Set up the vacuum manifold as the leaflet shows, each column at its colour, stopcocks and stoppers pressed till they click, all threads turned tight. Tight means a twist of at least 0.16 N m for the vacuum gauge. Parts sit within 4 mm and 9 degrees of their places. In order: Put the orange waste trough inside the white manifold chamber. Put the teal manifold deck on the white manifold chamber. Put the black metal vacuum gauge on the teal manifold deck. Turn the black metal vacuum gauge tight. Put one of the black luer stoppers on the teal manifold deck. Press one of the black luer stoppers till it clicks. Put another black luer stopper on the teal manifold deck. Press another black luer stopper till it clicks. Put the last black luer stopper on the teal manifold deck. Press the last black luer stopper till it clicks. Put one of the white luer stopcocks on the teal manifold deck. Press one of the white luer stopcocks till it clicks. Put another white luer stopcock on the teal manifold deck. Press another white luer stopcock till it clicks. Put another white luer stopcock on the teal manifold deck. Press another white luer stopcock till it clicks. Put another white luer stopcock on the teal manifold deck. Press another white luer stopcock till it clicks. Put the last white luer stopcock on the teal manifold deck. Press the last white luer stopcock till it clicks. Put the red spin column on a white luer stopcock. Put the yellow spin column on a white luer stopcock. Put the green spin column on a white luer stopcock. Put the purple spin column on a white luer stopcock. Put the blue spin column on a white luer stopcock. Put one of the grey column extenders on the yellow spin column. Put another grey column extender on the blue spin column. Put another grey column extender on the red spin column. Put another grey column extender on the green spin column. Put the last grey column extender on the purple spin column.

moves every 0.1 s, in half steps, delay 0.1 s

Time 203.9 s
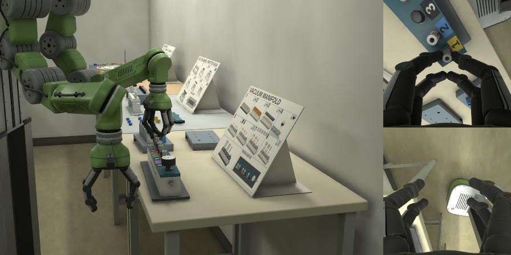C514 R454617522500600500402500479068t518458646i518542646m482542646r482458647e401555578 L472610659500600500410500544010t518512646i518487646m482493644r482507644e404569687

Lt500503500i500498500m500497500r500503500
Lt500503500i500497500m500497500r500503500
Lt500505500i500495500m500492501r500508501
Li500496500m500492502r500508502
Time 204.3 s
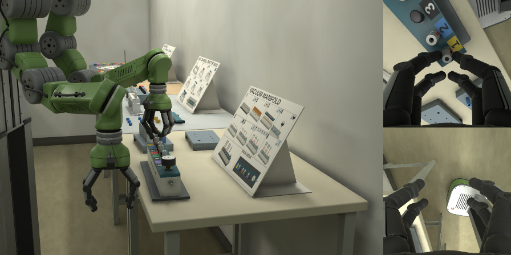C514 R454617522500600500402500479068t518458646i518542646m482542646r482458647e401555578 L472610659500600500410500544015t518515646i518484647m482491644r482509644e404569687

Lm500492502r500508502
hold
L498492501
L498480501
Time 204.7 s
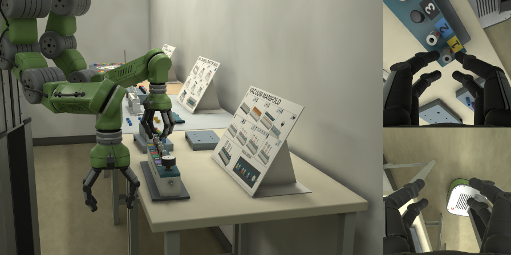C514 R454617522500600500402500479068t518458646i518542646m482542646r482458647e401555578 L472610659500600500410500544023t518519646i518480647m482482646r482518646e404569687

L500474500
L504474500
Re500502500 L511480496e515480494
Re500504500 L523490491e523482491
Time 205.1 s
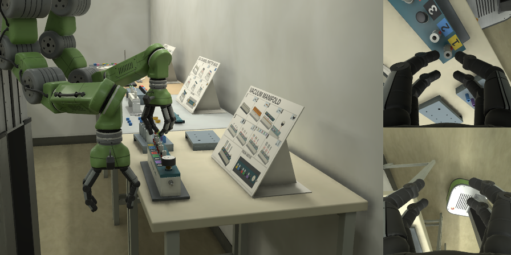C514 R454617522500600500402500479068t518458646i518542646m482542646r482458647e401555578 L473605659500600500410500544023t518519646i518480647m482481646r482519646e405567686

L523498491
L511506496
L502508499
L497512502
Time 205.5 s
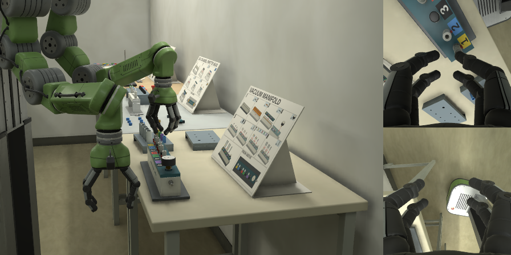C514 R454617522500600500402500479068t518458646i518542646m482542646r482458647e401555578 L477605657500600500410500544023t518519646i518480647m482481646r482519646e409564685

L495514503
L496520505t500502501
L496526505
L498532504t501504503
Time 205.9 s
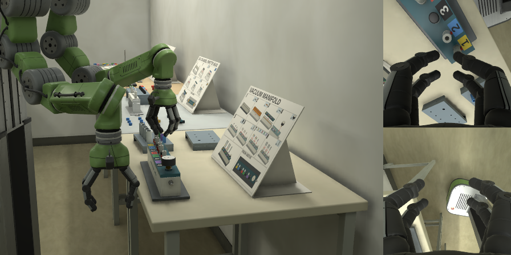C514 R454617522500600500402500479068t518458646i518542646m482542646r482458647e401555578 L477606657500600500410500544020t518517645i518480647m482481646r482519646e409565685

L498536504t501505504
L498538504t501506505
L498540504
Lt501508506
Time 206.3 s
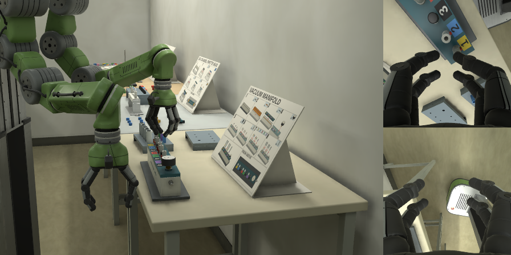C514 R453616523500600500402500479068t518458646i518542646m482542646r482458647e401555578 L477606657500600498410500544020t518516644i518480647m482481646r482519646e409566685

hold
Lt502510507
hold
L498534504t502511507
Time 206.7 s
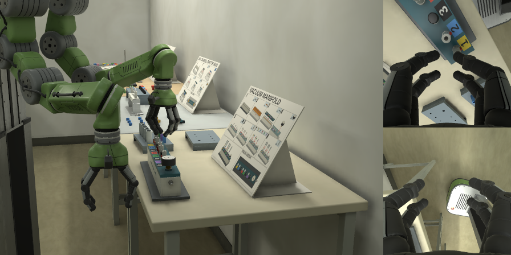C514 R453616523500600500402500479068t518458646i518542646m482542646r482458647e401555578 L477606657499600498410500544020t518516644i518480647m482481646r482519646e409565685

L498522504
L497502502t502512506
L497476502t502512505
L495466503t501511503
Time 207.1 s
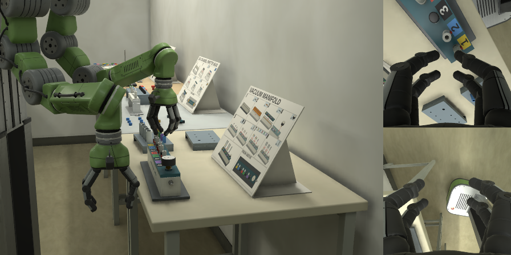C514 R454617522500600500402500479068t518458646i518542646m482542646r482458647e401555578 L477605657498600499410499544025t519522649i518480647m482481646r482519646e409565685

L495474503t499499498
Lt499493496
Lt499492496
hold
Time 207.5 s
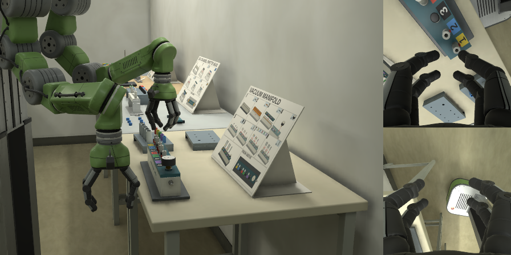C514 R454617522500600500402500479068t518458646i518542646m482542646r482458647e401555578 L476601657500600500410500544027t519523648i518480647m482481646r482519646e409563685

L501490502
L500470500
L498462501
L497468502
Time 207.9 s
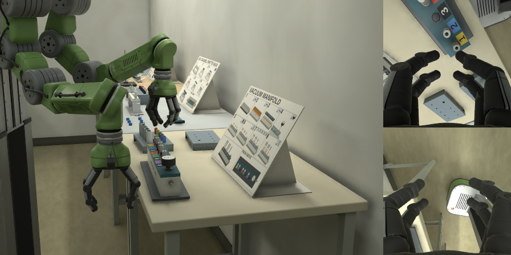C514 R454617522500600500402500479068t518458646i518542646m482542646r482458647e401555578 L477597657500600500410500544024t519520647i518480647m482481646r482519646e409561685

L497480502
L497490502
hold
hold
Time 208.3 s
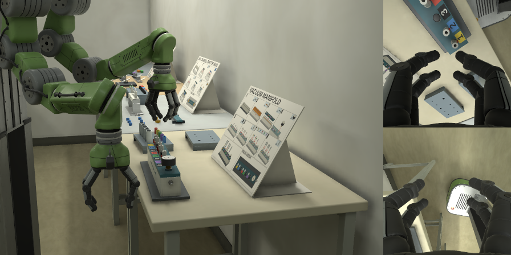C514 R454617522500600500402500479068t518458646i518542646m482542646r482458647e401555578 L476593657500600500410500544024t519520647i518480647m482481646r482519646e410558684

hold
B496498501
B485494504
B470488507
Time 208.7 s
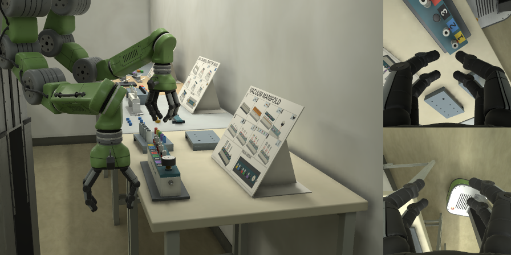C514 R454617522499600500402499479068t518458646i518542646m482542646r482458647e400555578 L476593657500600500410500543024t519520647i518480647m482481646r482519646e409557684

B458483510
B451479511
B451479511
B457482510
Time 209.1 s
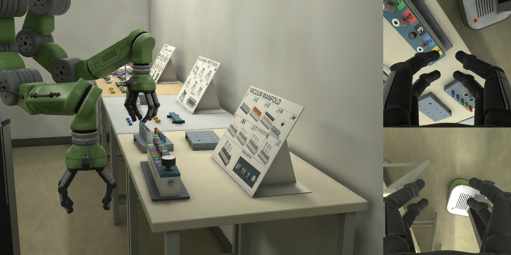C514 R438616518500600500403500476068t518458646i518542646m482542646r482458647e385555574 L455593654500600500409500541024t519520647i518480647m482481646r482519646e391557680

B468487508
B483493504
hold
hold
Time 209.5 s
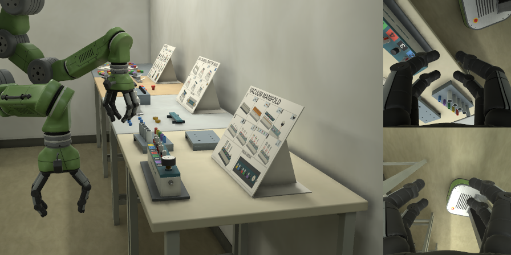C514 R427616515500600500403500474068t518458646i518542646m482542646r482458647e372555568 L442592650501600500408501539024t519520647i518480647m482481646r482519646e376558675

hold
hold
hold
hold
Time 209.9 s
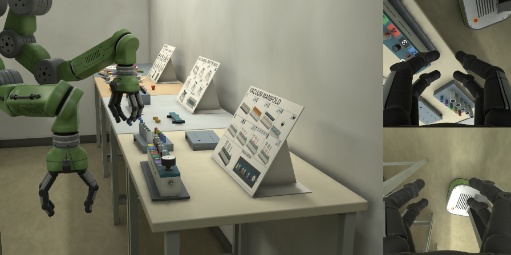C514 R430617516499600500403499474068t518458646i518542646m482542646r482458647e373555569 L446594651500600500408500539024t519520647i518480647m482481646r482519646e377558675

hold
hold
hold
L504502507
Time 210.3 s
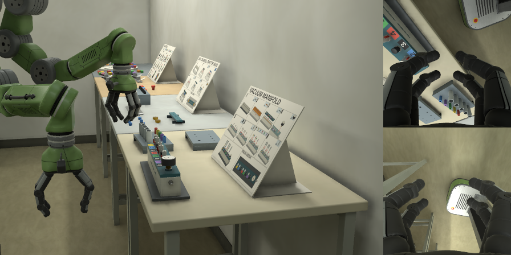C514 R428617515500600500403500474068t518458646i518542646m482542646r482458647e373555568 L444593651500600500408500539024t519520647i518480647m482481646r482519646e376558675

L502502520
Re500502500 L502504538e494494510
L509508562
L516512581500498500500
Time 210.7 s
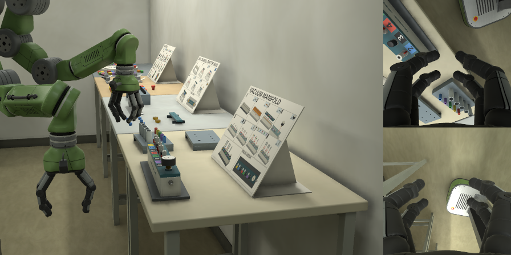C514 R429617515500600500403500474068t518458646i518542646m482542646r482458647e373555569 L446594656500600500408500539024t519520647i518480647m482481646r482519646e376557676

L521514594
L524516602
L523518605
L523518605502498499500
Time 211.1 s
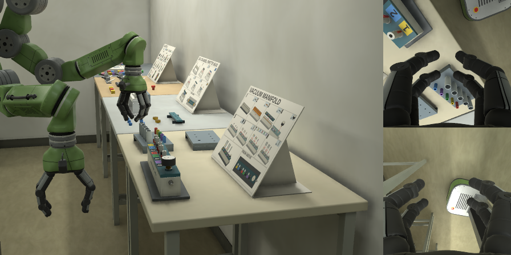C514 R429617515500600500403500474068t518458646i518542646m482542646r482458647e373555568 L450597677499600499408500538024t519520647i518480647m482481646r482519646e377558680

L520516604
L522514603
L522516603
L523516605502498499500
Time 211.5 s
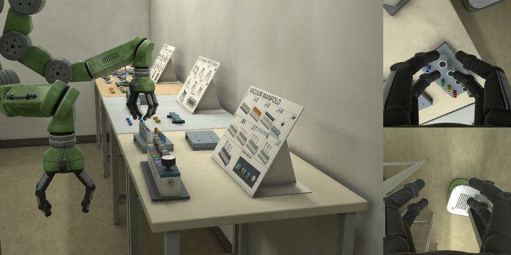C514 R429617516500600500403500474068t518458646i518542646m482542646r482458647e373555569 L455601699499600499407500538024t519520647i518480647m482481646r482519646e382559685

L523516605
L522516603
L522518603502498499500
L524520602
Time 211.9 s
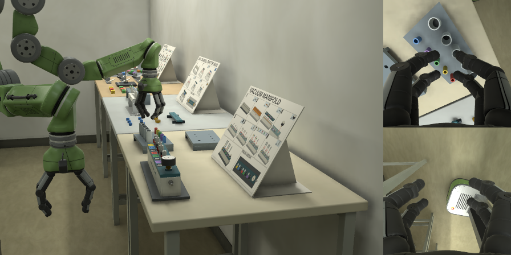C514 R429617516500600500403500474068t518458646i518542646m482542646r482458647e373555568 L460605722499600499407500536024t519520647i518480647m482481646r482519646e390558693

L522524599
L519528591
L515534568
L510538543501498497500
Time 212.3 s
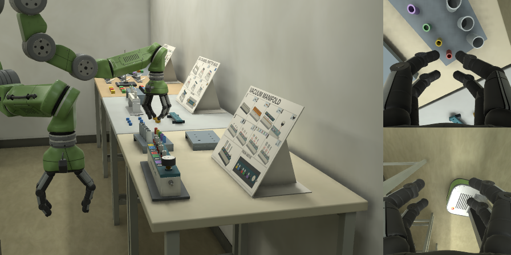C514 R429617516500600500403500474068t518458646i518542646m482542646r482458647e373555569 L465611742499600499407499536024t519520647i518480647m482481646r482519646e398556703

L504532519
L500520504
L498510497
L498502497502500499500
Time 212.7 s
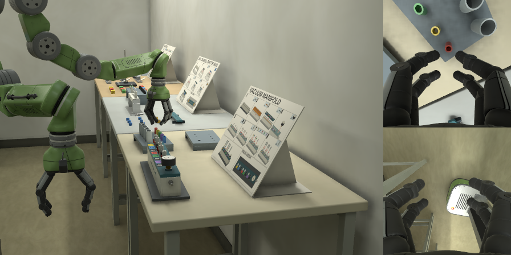C514 R429617516500600500403500474068t518458646i518542646m482542646r482458647e373555569 L466618747500600499406500535024t519520647i518480647m482481646r482519646e400556707

hold
hold
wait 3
L498498497
hold
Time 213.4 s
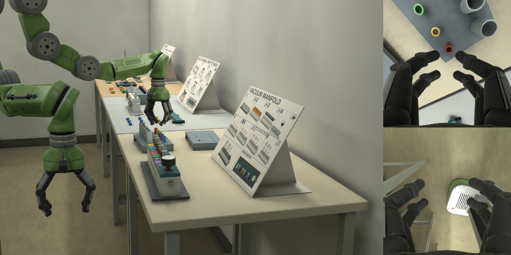C514 R429617516500600500403500474068t518458646i518542646m482542646r482458647e373555569 L466618746500600500406500535024t519520647i518480647m482481646r482519646e400557706

hold
hold
L495510499
L489520497
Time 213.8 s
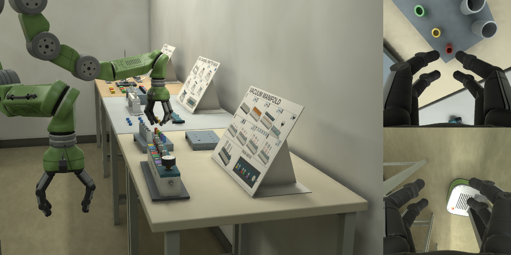C514 R429617516500600500403500474068t518458646i518542646m482542646r482458647e373555569 L466618746500600500406500535024t519520647i518480647m482481646r482519646e400557706

L492524498
L496520500
L497516499
L497512499
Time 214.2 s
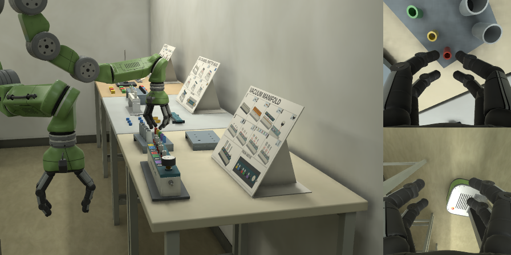C514 R429617516500600500403500474068t518458646i518542646m482542646r482458647e373555569 L465622746500600500406500535024t519520647i518480647m482481646r482519646e399558706

L499506498
L497502499
hold
hold
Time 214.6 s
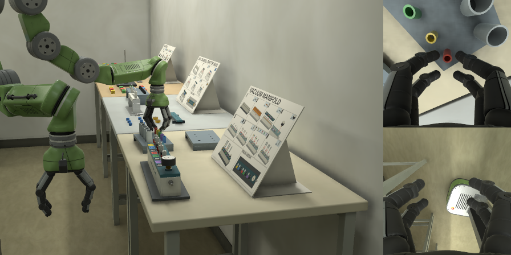C514 R429617516500600500403500474068t518458646i518542646m482542646r482458647e373555569 L465624746500600500406500535024t519520647i518480647m482481646r482519646e399559705

Lt500495500i500505500m500504501r500496501
hold
Lt500495500i500505500m500505500r500495500
Lt500495500i500505500m500506500r500494500
Lt500495500i500505500m500505500r500495500
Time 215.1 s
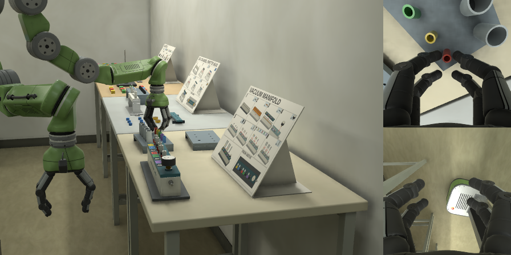C514 R429617516500600500403500474068t518458646i518542646m482542646r482458647e373555569 L465624746500600500406500535015t519515647i518485647m482485647r482515647e399559705

Lt500497499i500505498m500505498r500495498
Lt500494497i500510496m500509496r500491496
hold
L500496500t500492497i500510496m500507497r500493497
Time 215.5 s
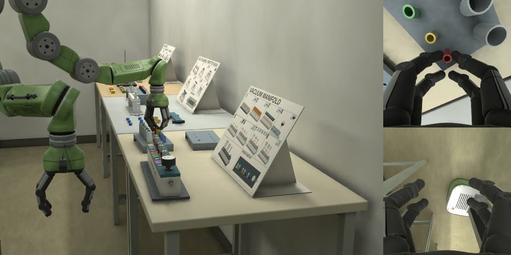C514 R429617516500600500403500474068t518458646i518542646m482542646r482458647e373555569 L465624746500600500406500535010t519513647i518487646m482491645r482509645e399559705

L500488500
L497480499t500493498
L497474499m500504499r500496499
L498460492
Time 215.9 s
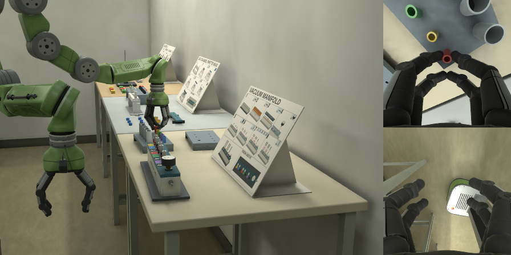C514 R429617516500600500403500474068t518458646i518542646m482542646r482458647e373555569 L465622746500600500406500535009t519512647i518487646m482494644r482506644e399559705

L500444481
L504442456500502500500
L506448429
L507460407
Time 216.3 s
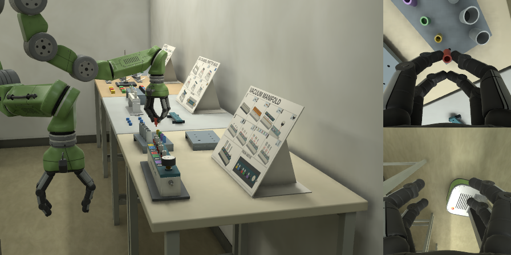C514 R429617516500600500403500474068t518458646i518542646m482542646r482458647e373555569 L465612741501600500407501536009t519512647i518487646m482494645r482506645e398557703

L508470397
L511478393498502501500
L511480393498504501500
L509480394
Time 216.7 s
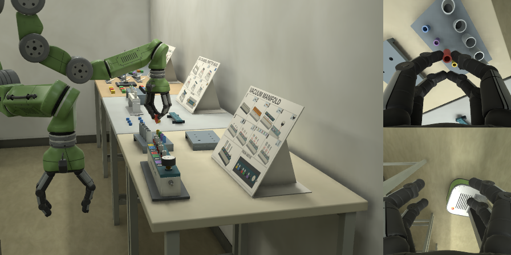C514 R429617516500600500403500474068t518458646i518542646m482542646r482458647e373555569 L468605720500600500407500536009t519512647i518487646m482494645r482506645e396558694

L508480393500502500500
L509478394500502500500
L509480394498502501500
L509480394
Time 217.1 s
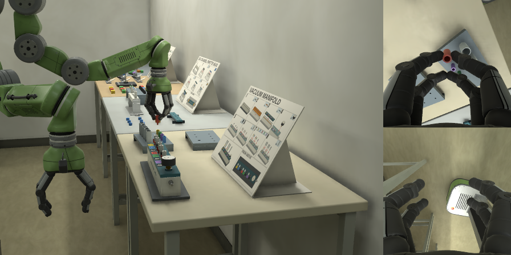C514 R429617516500600500403500474068t518458646i518542646m482542646r482458647e373555569 L470601697500600501408500538009t519512647i518487646m482494645r482506645e396558686

L509480394498502501500
L509480394
L511478393499502498500e520484460
L509478394499502498500e522482459
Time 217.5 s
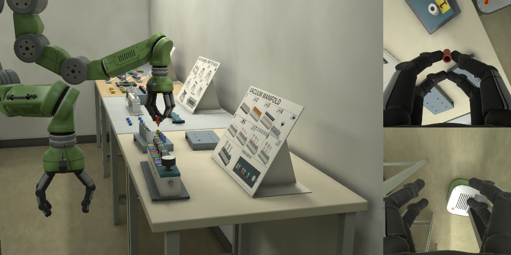C514 R429617516500600500403500474068t518458646i518542646m482542646r482458647e373555569 L473597673500600501408499539009t519512647i518487646m482494645r482506645e399556678

L507480395e524484458
L508482397497502499500e525482457
L509482399
L508492412497502499500
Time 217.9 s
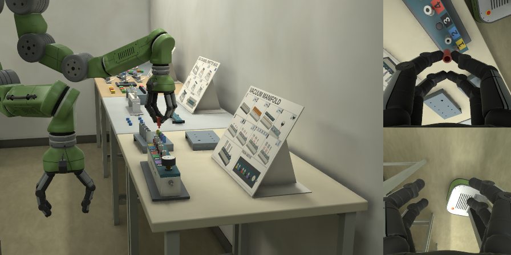C514 R429617515500600500403500474068t518458646i518542646m482542646r482458647e373555569 L476593650500600501409500540009t519512647i518487646m482494645r482506645e404552669

L503514435
L501522462
L499518487
L498510501
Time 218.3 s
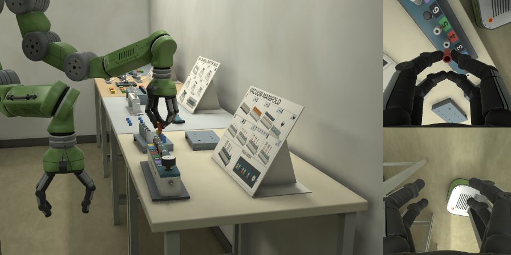C514 R429617515500600500403500474068t518458646i518542646m482542646r482458647e373555569 L478595635500600500409500541009t519512647i518487646m482494645r482506645e408551662

L498506504500502500500
hold
hold
hold
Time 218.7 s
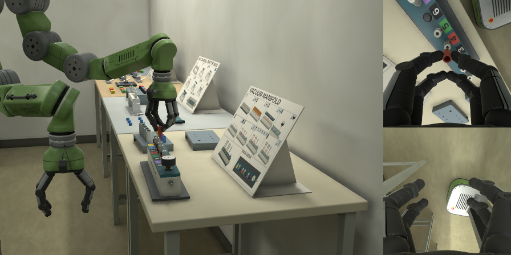C514 R429617516500600500403500474068t518458646i518542646m482542646r482458647e373555569 L478596634500600500409500542009t519512647i518487646m482494645r482506645e408552662

hold
hold
L497498507
hold
